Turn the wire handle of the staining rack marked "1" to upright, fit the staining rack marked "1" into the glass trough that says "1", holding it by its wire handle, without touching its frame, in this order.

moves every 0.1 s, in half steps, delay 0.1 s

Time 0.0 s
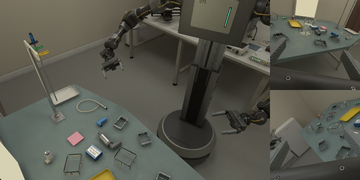C542 R463683490527507404409536477110e488637593 L605706407401507488488498599110e714651429

hold
B500500498
B501500492
B502500484
B503500475
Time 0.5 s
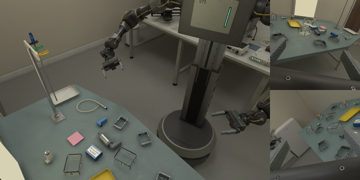C542 R463683493525507403409536479110e489637596 L602706407401507490490498599110e711651427

R499500502 B505500468
L497500501 B506500460
R499500502 B506500453
B507500446
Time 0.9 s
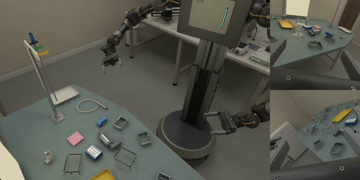C542 R458683509514507401407536489110e497637608 L587706407400507501501498600110e698651415

B508500440
R499500502 B509499435
L498500499 B510499429
B511499425
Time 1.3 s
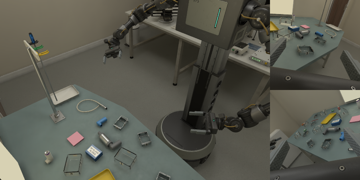C542 R456683533498507400407536504110e508637622 L567706411402507517517498598110e681651403

B511499421
L499500502 B511499419
R501500503 B511499417
B512499415
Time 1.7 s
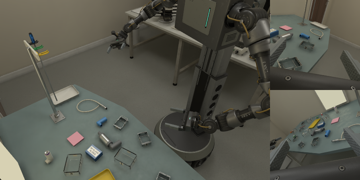C542 R460683571472507404411536528110e536636645 L535706425410507542542498591110e639651386

B512499413
B512499415
B511499415
B511499418
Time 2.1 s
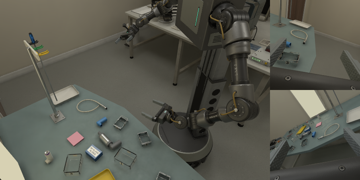C542 R473683606449507414421536550110e565636658 L508706445423507564564498577110e599651381

B511499420
B511499422
B510499427
B509499432
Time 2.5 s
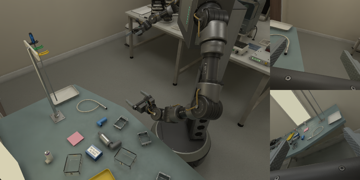C542 R492683633431507428435536567110e594636663 L490706469440507580580498560110e564651386

B509499436
R501500498 B508499442
L501500498 B507499449
R498500499 B506499456
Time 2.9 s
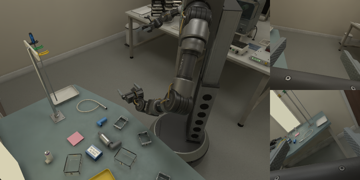C542 R510683650419507441447536577110e616637662 L480706489455507589589498545110e538651394

R498498499 B505499463
B504499471
L501498498 B503499479
R499500497 B502499486
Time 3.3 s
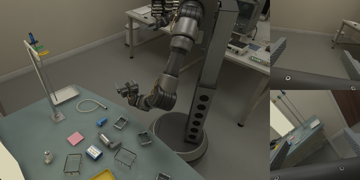C542 R521683658414507449454536582110e627637660 L476706500463507593593498537110e526651401

L502500496
hold
hold
hold
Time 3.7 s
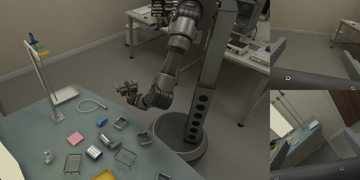C542 R522683659414507450455536582110e628637660 L476706501464507593593498536110e524651401

hold
L504502486498496495496 B500500500
L511504470496492488491
L517506449495488481500
L523510436494486474491
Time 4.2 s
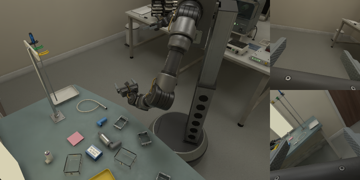C542 R522683659414507450455536582110e628637660 L477707497461511591591493540101e527648397

L526510428493482471491
L525510424493480469491
L525512424493480469491
L527512425493482469491
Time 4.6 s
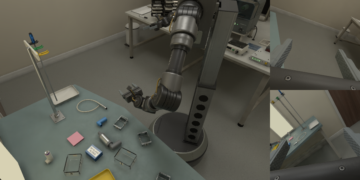C542 R522683659414507450455536582110e628637660 L481709484454523586584479550088e531641390

L527512425493482469491
L528512423493482469491
L528512423491482470491
L529512425491482470491
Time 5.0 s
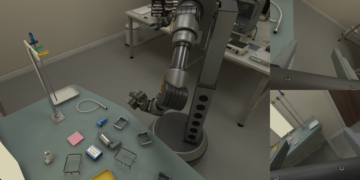C542 R522683659414507450455536582110e628637660 L488711466450539577568463563065e535628380

L527512425492480468491
L529512425493480469491
L530512424493482469491
L530512424492482468491
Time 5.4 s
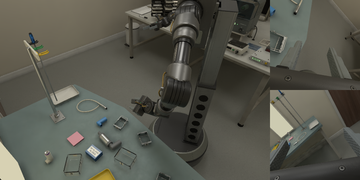C542 R522683659414507450455536582110e628637660 L493714452450553569551454573052e535620377

L530512424491482470491
L532512424491480470491
L532512423492480468491
L531510422492482468491
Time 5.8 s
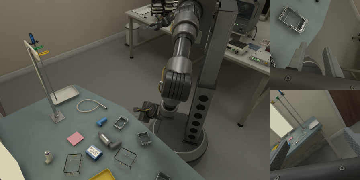C542 R522683659414507450455536582110e628637660 L501716434456569557527449582029e532608373

L531512422493482469491
L532512424493482469491
L534516423492482468494
L532518424492480468500
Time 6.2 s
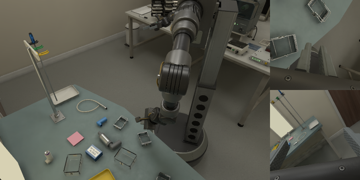C542 R522683659414507450455536582110e628637660 L506718420464579550507449586016e530602373

L533526427492480468500
L531532431491482470500
L528538438491484470500
L526540448494484474500
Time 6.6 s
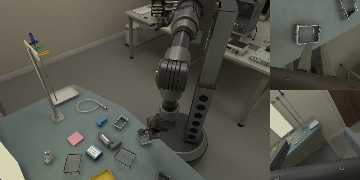C542 R522683659414507450455536582110e628637660 L514724403478589540482456588014e529599373

L518534462495488481500
L512524477495492487500
L506512490497496492500
hold
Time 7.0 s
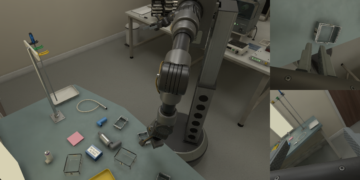C542 R522683659414507450455536582110e628637660 L517731396487593535470462588014e530603373

hold
hold
L491514511500502500500
L484532524500504500500
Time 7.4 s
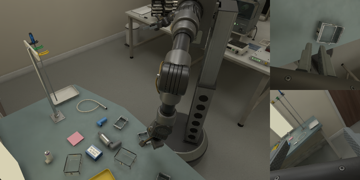C542 R522683659414507450455536582110e628637660 L517732397488593535470463588014e530604373

L476548536500504500500
L475556539500504500500
L482552534
L490542524500502500500
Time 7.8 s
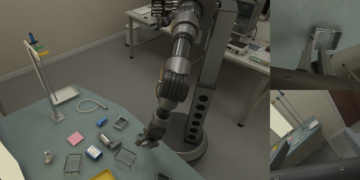C542 R522683659414507450455536582110e628637660 L513741404489593536472462588014e532612375

L495530513
L495524511
L498510510
L499498508
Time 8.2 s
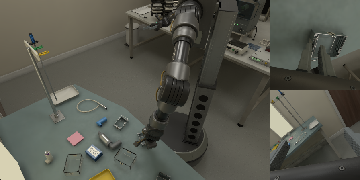C542 R522683659414507450455536582110e628637660 L512747407489593536473462588014e533620377

L498488506
L498484506498500499500
L498482506496500498500
L498482510492500499500
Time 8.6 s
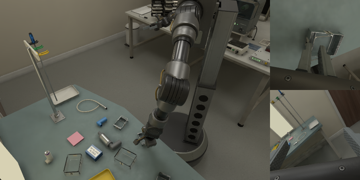C542 R522683659414507450455536582110e628637660 L511744408489593535472464589014e532618377

L496480514484500496500
L494480515479500493500
L494482519475500492500
L493486521475500492500
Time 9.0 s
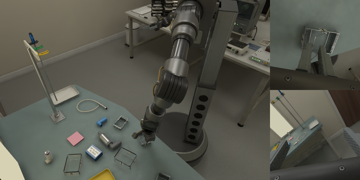C542 R522683659414507450455536582110e628637660 L510741411492597524471475592014e530615376

L493492521473500491500
L496496520473500491500
L497498518477502493500
L495500511483502495500
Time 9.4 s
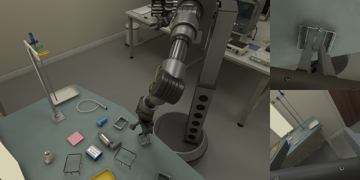C542 R522683659414507450455536582110e628637660 L509739415499600504471496595014e526618379

hold
hold
hold
L502500501500500500494
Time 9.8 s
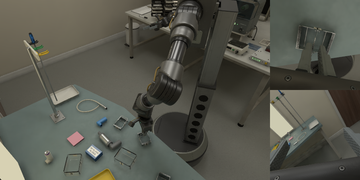C542 R522683659414507450455536582110e628637660 L509739416500600500471500596014e525620380

hold
L500500500500500500494
L500500500
L500500500500500500497
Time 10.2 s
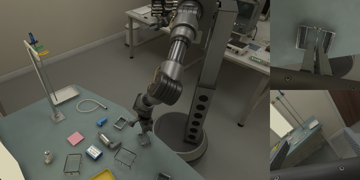C542 R522683659414507450455536582110e628637660 L509739416500600500471500596006e525620380

hold
hold
L500500500500500500497
hold
